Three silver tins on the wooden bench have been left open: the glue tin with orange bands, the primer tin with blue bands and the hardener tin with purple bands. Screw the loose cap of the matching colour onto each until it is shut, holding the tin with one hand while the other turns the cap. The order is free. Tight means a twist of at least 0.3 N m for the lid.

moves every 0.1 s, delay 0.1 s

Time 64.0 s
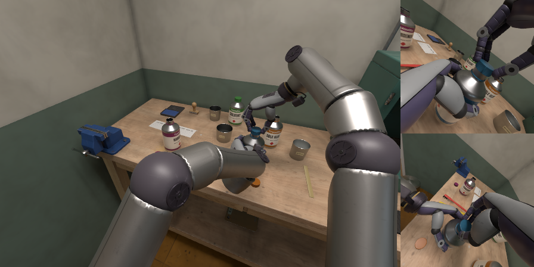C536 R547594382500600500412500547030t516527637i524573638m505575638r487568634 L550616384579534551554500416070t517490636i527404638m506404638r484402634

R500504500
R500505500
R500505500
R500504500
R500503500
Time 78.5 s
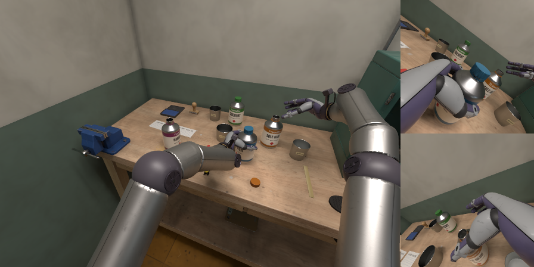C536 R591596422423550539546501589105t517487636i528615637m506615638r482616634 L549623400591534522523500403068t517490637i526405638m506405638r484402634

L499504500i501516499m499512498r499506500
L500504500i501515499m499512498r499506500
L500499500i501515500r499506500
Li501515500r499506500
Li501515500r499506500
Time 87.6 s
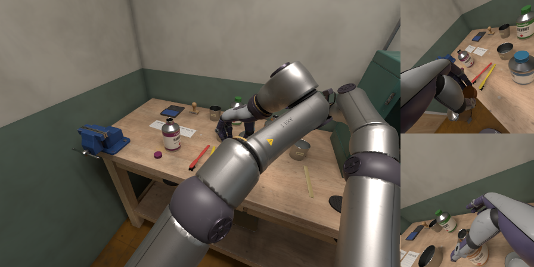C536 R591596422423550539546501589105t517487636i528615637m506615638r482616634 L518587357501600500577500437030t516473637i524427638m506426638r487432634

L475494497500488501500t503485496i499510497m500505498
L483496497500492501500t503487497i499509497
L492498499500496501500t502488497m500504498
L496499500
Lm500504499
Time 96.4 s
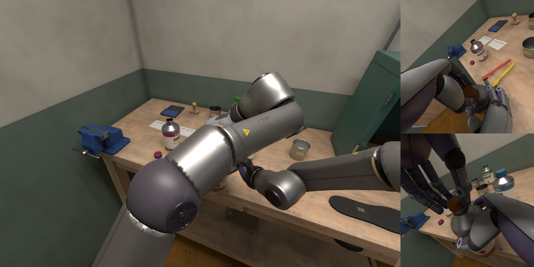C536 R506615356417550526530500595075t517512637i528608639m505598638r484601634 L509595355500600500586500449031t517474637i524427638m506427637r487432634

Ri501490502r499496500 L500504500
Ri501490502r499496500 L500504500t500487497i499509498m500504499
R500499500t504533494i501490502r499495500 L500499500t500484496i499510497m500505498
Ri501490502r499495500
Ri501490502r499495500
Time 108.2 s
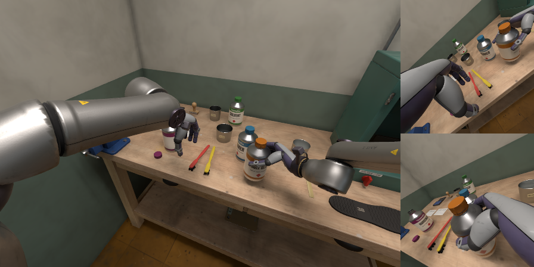C536 R550616371419550531536500593075t516512637i528609639m506599638r484602634 L480598364501600501459502409063t517488637i526409638m506409638r485409634

R538499534500503500500i503491502m499485498r498495500 L475515517500481500500
R534500538500503500500i503491502m499485498r498495501 L476515519500481500500
R529500541500503499500i503491502m499485498r498495501 L477515519500482500500
R523500545500503499500i503491502m499485498r498495501 L479515520500482500500
R518499548501503500500i503491502m499485498r498496500 L479516522500481500500
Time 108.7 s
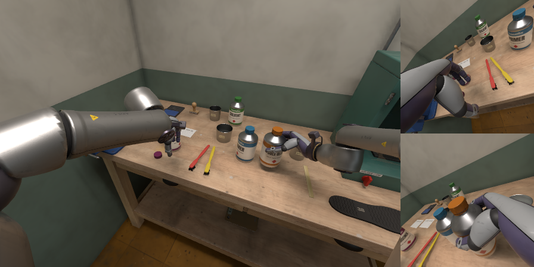C536 R567616389420550533539501592075t516512637i528609639m506599638r484602634 L468605372500600501489501401063t517488637i526409638m505409638r485409634

R515499548501503500500i503490502m499485498r498496500 L481515523500482500500
R513498550501503500500t503533494i503490502m499485498r498496500 L481516523500482501500
R512499549501503500500i503491502m499485498r498496500 L482515523500482501500
R512501546500503500500i503491502m499485498r498496500 L482516524500481500500
R508507535t503532495i503491502m499485498r498496500 L482516524500481500500
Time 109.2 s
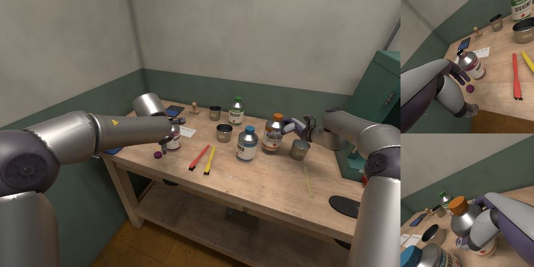C536 R577616418422550537543501590075t517512637i528609639m505599638r484602634 L456615386500600500528500404063t517488637i526409638m505409638r485409634

R504513523501502500500i503491502m499485498r498495500 L482515524500482500500
R502515512i503490502m499485498r498495500 L483515523500482501500
R500512504i503490502m499485498r498495500 L483516522500482501500
R500507500i503491502m499485498r498495500 L486517520501484500500
R499503500i503491502m499485498r498495500 L488519517500486500500
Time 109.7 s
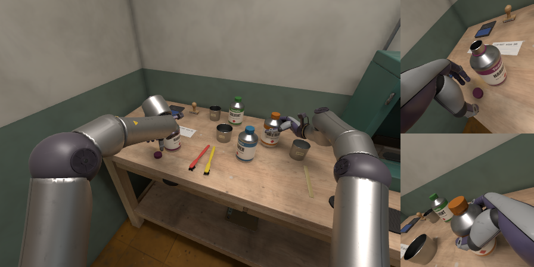C536 R579622426422550538545501589075t517512637i528608639m505599638r484602634 L447622398500600500556499417063t517488637i526409638m505409638r485409634

Ri503491502m499485498r498495501 L493519509500492501500
Ri503491502m499485498r498495501 L498517503
Ri503490502m499485498r498495501 L500510500
Ri503490502m499485498r498496500 L500505500500500500500
Ri503491502m499485498r498496500 L500501500
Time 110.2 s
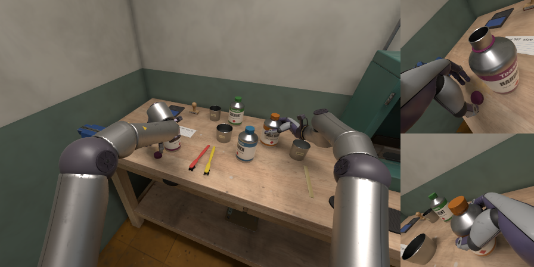C536 R579623427422550539545500589075t517512637i528609639m506599638r484602635 L444631402500600500567500426062t517488637i526409638m506409638r485409634

Ri503491502m499485498r498496500
Ri503491502m499485498r498496500
Ri503491502m499485498r498496500
R500500500i503491502m499485498r498496500
R500502500i503490502m499485498r498496500
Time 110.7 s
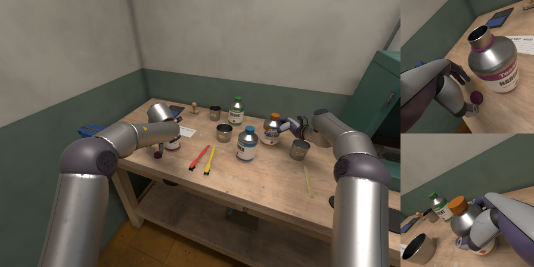C536 R579623427422550539545500589075t517512637i528609639m506599638r484602634 L444632402500600500567500426062t517488637i526409638m506409638r485409634

R500503500i503490502m499485498r498496500
R501504499i503491502m499485498r498495500
R501504499i503491502m499485498r498495500
R500499500i503491502m499485498r498495500
Ri503491502m499485498r498495500
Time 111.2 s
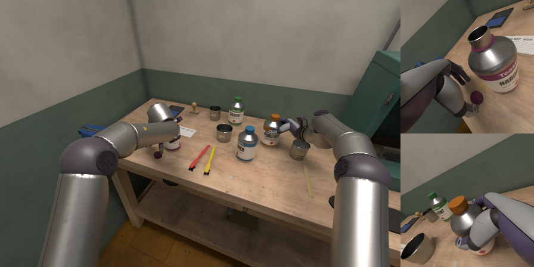C536 R579624426422549539545500589075t518512637i528609639m506599638r484601634 L444632402500600500567500426062t517488637i526409638m506409638r485409634

Ri503491502m499485498r498495500
Ri503490502m499485498r498495501
Ri503490502m499485498r498495501
Ri503490502m499485498r498495501
R500500500t501525497i502493502m499489499r498497500 L500502500
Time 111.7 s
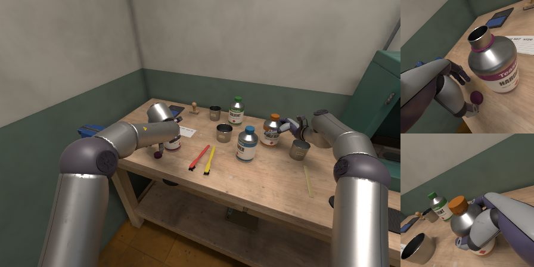C536 R579624427422550539545500589075t518512637i528608639m506599638r484601635 L444632402500600500567500426062t517488637i526409638m506409638r485409634

Rt500508500i501498501m500496500r499499500 L500512499
Rt500499500i500501500m500501500r500501500 L500522498500499500500
Rm500502500r500502500 L499522498
R500499499t501500500i500499500m500503500r500503500 L500517499
R503490498t501500500i500501500m500503500r500503500 L500510500
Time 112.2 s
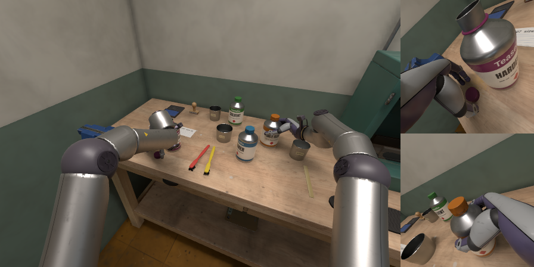C536 R579624426422550539545500589081t517509637i528611638m505601638r484603634 L443640402500600500568500426062t517488637i526409638m505409638r485409634

R508478496t501495500m500506500r499506500 L500504500
R513466493t500482500i500502500m500510500r499509500
R516459492t499480499i500502499r499509499
R517458492t499487499m500504500r500505499
R515462493t499498500r500500499
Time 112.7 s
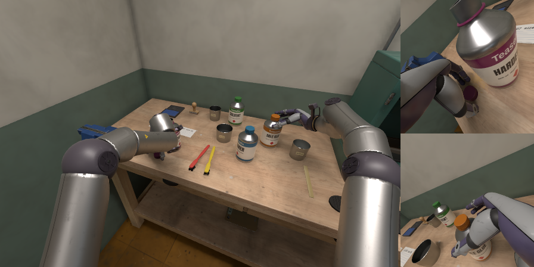C536 R585608423422550539545500589105t517491637i528614638m505611638r483613634 L443641402500600500568500426062t517488637i526409638m505409638r485409634

R512469495r500497500
R507479496t500503501
R504490498r500499500
R501496499
hold
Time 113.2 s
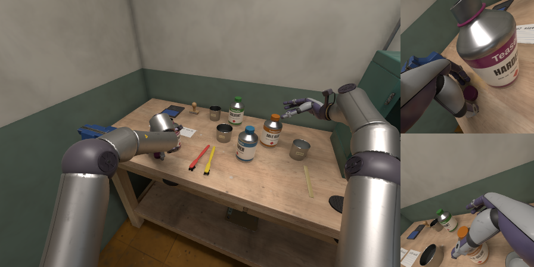C536 R590596421422550539545501589104t517492637i528614637m505611638r483611634 L443641402500600500568500426062t517488637i526409638m505409638r485409634

R500499500i500498501
Ri500497501
Ri500496501
Rt500496499i500502500m500505500r500504500 Lt500496500i500503500m500503500r500503500
Rt500495499r500505500 Lt500494500i500505500m500505500r500505500
Lm500505500
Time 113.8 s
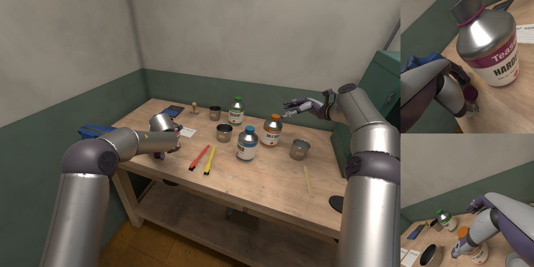C536 R590596421422550539545500589103t517492637i528611638m505611638r483612634 L443641402500600500568500426062t517488637i526410638m506409638r485410634

Lt500496500i500505500m500505500r500505500
Lt500496500i500505500m500505500r500505500
Li500505500m500505500r500505500
Lt500496500i500505500m500505500r500505500
Lt499496500i500505500m500505500r500506500
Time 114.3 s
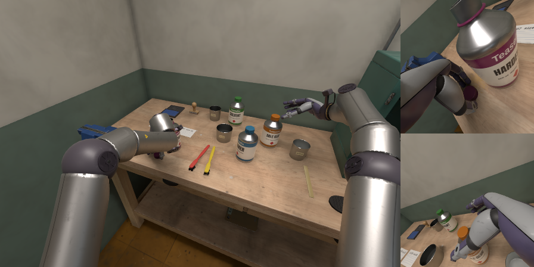C536 R590596421422550539545500589105t517488636i528614637m505615638r482616634 L443641402500600500568500426045t517480637i525418638m505418638r485418634

Li500505500m500505500r500506500
Lt500496500i500505500m500505500r500506500
Lt500496500i500505500m500505500r500506500
Lt500496500i500505500m500505500r500506500
Lt500501500i500501500m500505500r500506500
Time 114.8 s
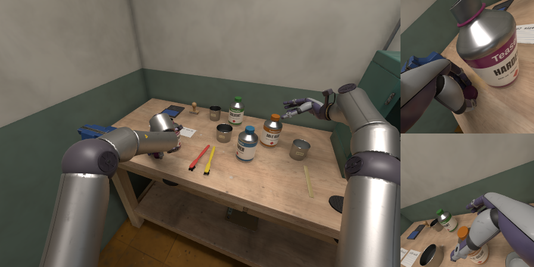C536 R590596421422550539545500589105t517488636i528614637m506615638r482616634 L443641402500600500568500426034t517476637i525425638m505425638r486426634

Lt500499500i500501500m500501500r500503500
Lt501491499i500504499m500501499
Lt501483496i499508497m500503498
R498499500 L500498500t502480495i499511497m500505498
R490493499500501500500 L500488500m500506498
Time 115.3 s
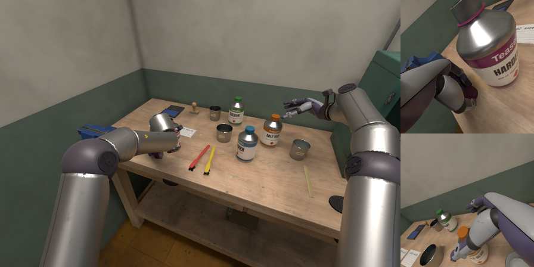C536 R590596421422550539545500589105t517488636i528614637m505615638r482616634 L443641402500600500568500426030t517473637i525426638m505427638r487431634

R479486498499502500500 L500474500i499513497m500507498r500501500
R468479497499503500500 L500460499501499500500t501483496
R461476497499503501500 L502453498501497501500
R456474495500502500500 L504447494502493501500r500501500
R453475495502502500500 L506447490503489500500
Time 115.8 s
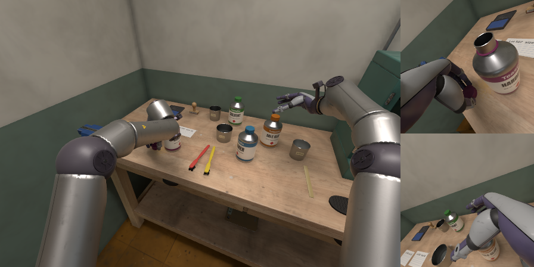C536 R577588420423549541548502588105t517488636i528614637m505615638r482616634 L444626401500600501569501428029t517472636i524427638m506427638r487432634

R451478495503501500500 L508448485504487500500
R449484496502500500500 L510450483504487500500
R449490495502499500500 L511451481504487498500
R447495495503499501500 L511450479504487497500
R448502495503498501500 L513452477503487496500
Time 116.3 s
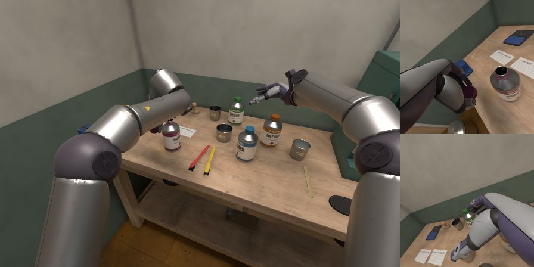C536 R550577418424548544549499587105t517488636i528614637m505615638r482616634 L448597393501600509584504446029t516473636i524427638m506427638r487433634

R447508496502497501500 L515455473503487496500
R450513496501497501500 L518463469501489497500
R450518496501496501500 L521469463498491498500
R453523496501496501500 L523482461494493500500
R455526496501496502500 L522495463491495503500
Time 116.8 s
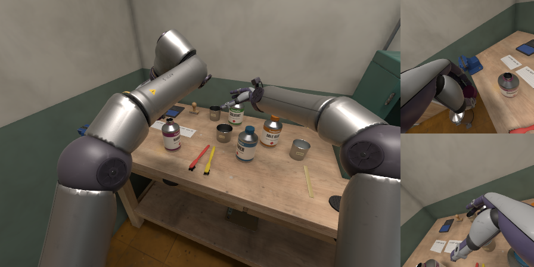C536 R519583415420545541544496590105t517488636i528614637m505615638r482616634 L459574375505599512594499466029t516473636i524427638m506427638r487433634

R456530497501496502500 L518502471491497504500
R458533497500496502500 L513505481493498504500
R460535496500495504500 L507504490
R462536497500495505500 L503503496498500501500
R463536497500495505500
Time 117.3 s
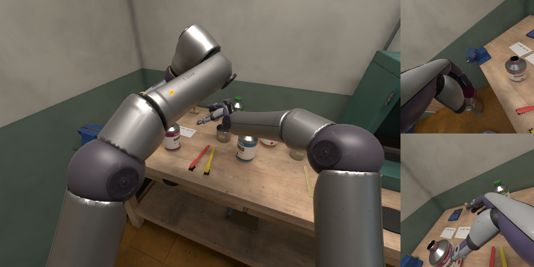C536 R499599413416541536538497592105t517488636i528615637m505616638r482616634 L466574363500600501596501471029t516473636i524427638m506427638r487433634

R469532498500495504500
R477525498500496504500
R484518499500497503500
R493508500500499502500
R498503500
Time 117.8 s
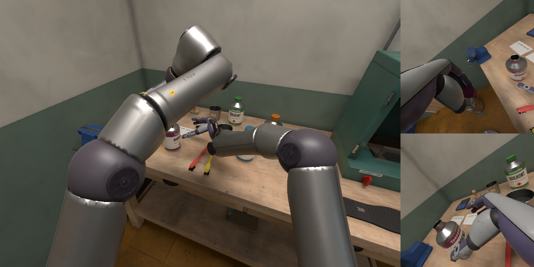C536 R483614411411535529530499595105t517488636i528614637m505616638r482616634 L466575363500600500596501471029t516473636i524427638m505427638r487433634

hold
hold
hold
R489504504
R477509507500499500500 Lm500508497
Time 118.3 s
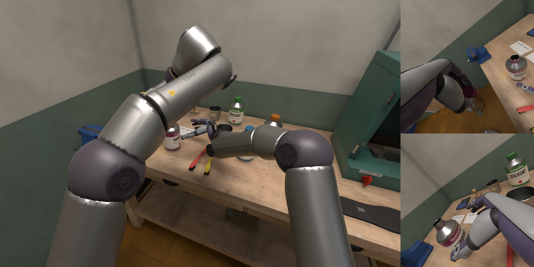C536 R481615412410534529530500595105t517488636i528615637m506616638r482616634 L466575363500600500596501470029t516473636i524427638m506427638r487433634

R468513509
R465513511
R463514512
R465514511
R473510508
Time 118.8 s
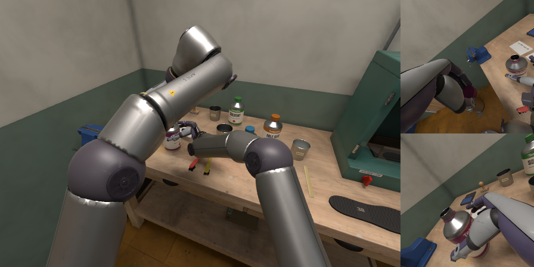C536 R464622417410534528529500596105t517488636i528614637m506616638r482616634 L466575363499600500596501471029t516473637i524427638m505427638r487433634

R482507506
R491503503
R496502501
hold
hold
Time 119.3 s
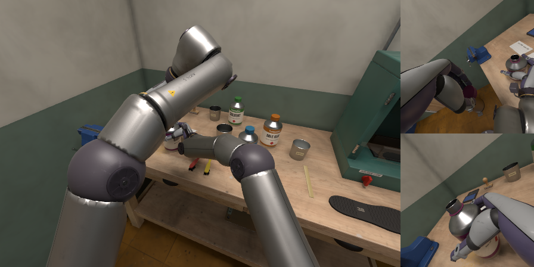C536 R457625419410534528529500596105t517488636i528614637m505616638r482616634 L466575363500600500596501470029t516473637i524427638m505427638r487433634

hold
Rt500510502i500496501m500495500r500495500
hold
Rt500509501i499494501r500495500
Ri500496500m500496500r500495500
Rt499503500i500497500m500496500r500495500
Rt499503500i500497500m500496500r500495500
